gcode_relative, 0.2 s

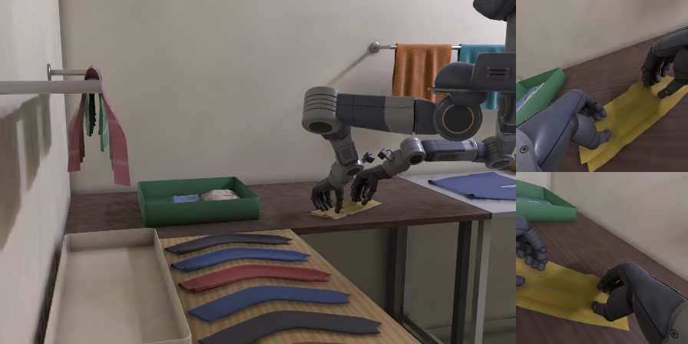R 540 -120 19, 20 27 -94, 98 -15 16, 24, tips 16 27 125, 21 66 126, 4 67 125, -12 67 122, -28 68 110. L 543 25 20, 9 -32 -94, -96 21 -16, 23, tips 13 -29 124, 21 -66 125, 4 -66 126, -12 -67 122, -27 -69 110. Base. Camera -477 1456 468, 67 -72 -19, -73 -68 0

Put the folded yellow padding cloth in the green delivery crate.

T1 G91 G1 X0.0 Y0.0 Z0.0 A0.0 B0.0 C0.0 S26.9
T1 M100 (thumb) -1.6 -0.7 -0.2
T2 G91 G1 X0.0 Y0.4 Z0.0 A0.0 B0.0 C0.0 S25.5
M100 (base) -26.1 32.5 -6.2
